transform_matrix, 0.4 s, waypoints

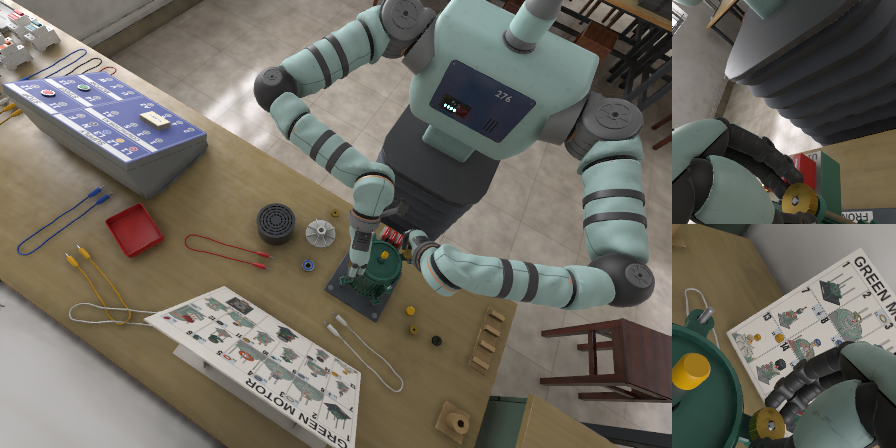R 466 -47 975, 0 -1 -100, 93 36 0, 21, tips 13 21 105, 20 56 105, 5 55 105. L 370 50 975, 0 0 -100, 80 59 0, 20, tips 12 -23 105, 20 -55 106, 5 -56 106. Base. Camera 748 -48 1659, -45 -11 -89, -51 85 15
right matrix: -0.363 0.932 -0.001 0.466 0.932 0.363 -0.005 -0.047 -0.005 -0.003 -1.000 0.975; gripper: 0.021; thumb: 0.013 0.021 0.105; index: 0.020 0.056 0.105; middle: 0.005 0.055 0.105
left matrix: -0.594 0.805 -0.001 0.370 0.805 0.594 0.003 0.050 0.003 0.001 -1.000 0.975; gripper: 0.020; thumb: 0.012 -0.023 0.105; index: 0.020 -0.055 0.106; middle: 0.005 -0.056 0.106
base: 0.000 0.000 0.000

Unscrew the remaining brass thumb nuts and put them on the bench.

right matrix: -0.698 0.716 -0.008 0.465 0.716 0.698 -0.007 -0.047 0.001 -0.011 -1.000 0.974; gripper: 0.003; thumb: 0.015 0.040 0.099; index: 0.019 0.048 0.103; middle: 0.005 0.049 0.102
left matrix: -0.860 0.510 0.005 0.370 0.510 0.860 0.004 0.050 -0.002 0.006 -1.000 0.975; gripper: 0.003; thumb: 0.014 -0.041 0.099; index: 0.018 -0.047 0.103; middle: 0.005 -0.048 0.103
